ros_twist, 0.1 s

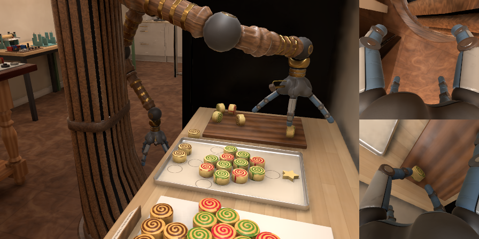R 752 -83 979, 0 0 -100, 21 98 0, 54, tips 0 -37 179, 145 0 158, 0 37 179, -145 0 158. L 66 298 524, -1 0 -100, -47 -88 0, 195, tips 0 110 179, 110 0 179, 0 -110 179, -110 0 179. Base. Camera 540 -1284 1442, -19 91 -38, 98 20 0

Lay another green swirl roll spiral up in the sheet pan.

right_twist: {linear: {x: 0.005, y: 0.001, z: -0.034}, angular: {x: 0.00, y: 0.00, z: 0.00}}
right_gripper: {position: 0.054}
right_thumb: {thumb_x: 0.000, thumb_y: 0.000, thumb_z: 0.000}
right_index: {index_x: 0.000, index_y: 0.000, index_z: 0.000}
right_middle: {middle_x: 0.000, middle_y: 0.009, middle_z: 0.000}
right_ring: {ring_x: 0.000, ring_y: 0.000, ring_z: 0.000}
left_twist: {linear: {x: 0.000, y: 0.000, z: 0.000}, angular: {x: 0.00, y: 0.00, z: 0.00}}
left_gripper: {position: 0.195}
left_thumb: {thumb_x: 0.000, thumb_y: 0.000, thumb_z: 0.000}
left_index: {index_x: 0.000, index_y: 0.000, index_z: 0.000}
left_middle: {middle_x: 0.000, middle_y: 0.000, middle_z: 0.000}
left_ring: {ring_x: 0.000, ring_y: 0.000, ring_z: 0.000}
cmd_vel: {linear: {x: 0.000, y: 0.000}, angular: {z: 0.00}}
